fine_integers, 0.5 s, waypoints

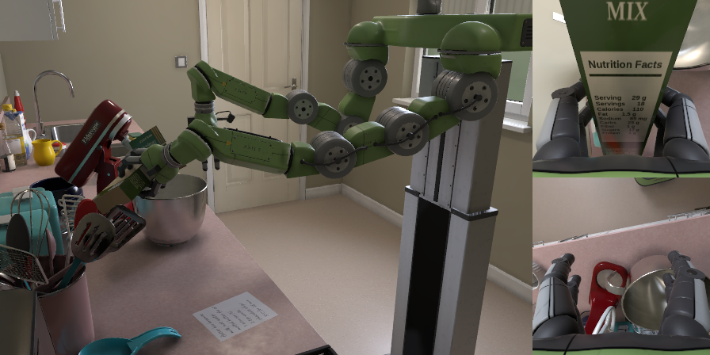R 548 -348 212, -4 -7 -100, 16 98 -8, 126, tips 18 -74 147, 18 74 147, -18 74 147, -18 -74 147. L 801 -152 240, 50 -71 -50, -52 21 -82, 40, tips 19 29 146, 18 -27 146, -18 -26 146, -18 30 147. Camera 948 1015 619, -38 -87 -32, -91 40 0
54830,-34814,21235,-2483,-30983,1134,12610,1842,-7385,14667,1842,7367,14672,-1842,7368,14672,-1842,-7366,14673,80082,-15245,23972,-11602,23230,-14807,3995,1853,2923,14647,1842,-2673,14611,-1842,-2604,14639,-1842,3009,14659

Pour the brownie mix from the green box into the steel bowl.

54874,-34818,21224,-2623,-30986,1152,12610,1842,-7381,14669,1842,7362,14675,-1842,7362,14675,-1842,-7362,14675,79902,-15166,24372,-11547,23192,-14799,2640,1842,1634,14330,1842,-1007,14113,-1842,-1010,14147,-1842,1364,14230
